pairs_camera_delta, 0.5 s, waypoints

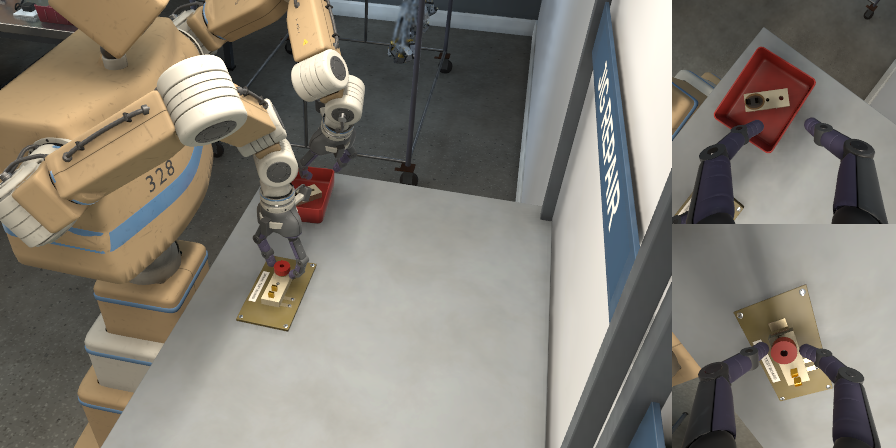R -100 78 1219, 0 77 64, 80 39 -46, 35, tips 0 -26 146, 0 26 146. L -26 -111 1353, -18 45 87, 91 -26 32, 47, tips 0 32 146, 0 -32 147. Base. Camera 1699, 0 -77 -64

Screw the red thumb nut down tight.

R: position x=+0 y=+0 z=+0 rotation rx=-0.1 ry=-13.5 rz=-11.1 grip=-11 thumb thumb_x=+0 thumb_y=+6 thumb_z=+0 index index_x=+0 index_y=-9 index_z=-1 | L: position x=+0 y=+1 z=+0 rotation rx=+0.1 ry=+0.0 rz=+0.0 thumb thumb_x=+0 thumb_y=+0 thumb_z=+0 index index_x=+0 index_y=+0 index_z=+0 | base forward=+0 left=+0 turn_left=+0.0
